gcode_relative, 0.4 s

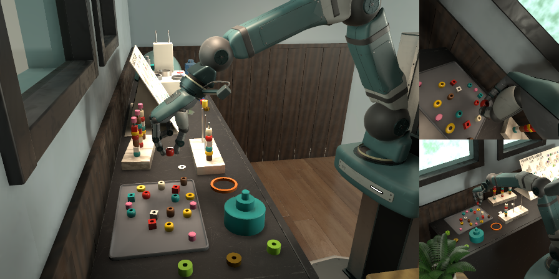R 674 -4 135, 1 0 -100, 100 -4 1, 5, tips 15 33 124, 16 61 125, 6 45 63. Base. Camera 802 690 454, -28 -88 -39, -95 31 0

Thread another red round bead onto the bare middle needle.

G91 G1 X-53.7 Y-68.9 Z30.3 A-0.2 B-0.1 C-7.0 S0.0
